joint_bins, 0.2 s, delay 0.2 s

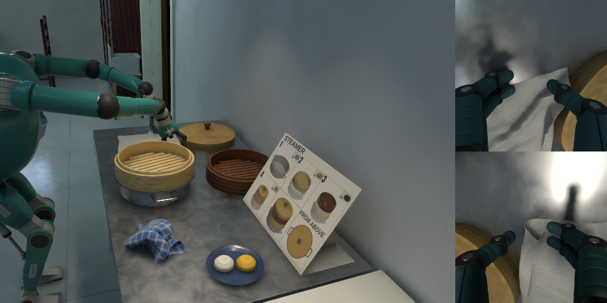R joints 99 40 -83 64 -108 61 54, 695 -129 28, 38 -1 -93, -93 1 -38, 43, tips 0 -31 145, 12 29 147, -12 30 147. L joints 95 43 -77 67 -111 63 41, 693 152 27, 37 0 -93, 92 -16 37, 45, tips 0 31 145, 12 -32 147, -12 -30 146. Torso joints 417. Base. Camera 303 -1674 764, 35 84 -42, 93 -36 6

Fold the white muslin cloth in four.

141 131 127 141 143 145 136 95 128 128 128 128 126 128 128 126 128 135 145 128 150 143 141 133 102 128 129 128 128 132 127 128 135 127 128 128 128 128
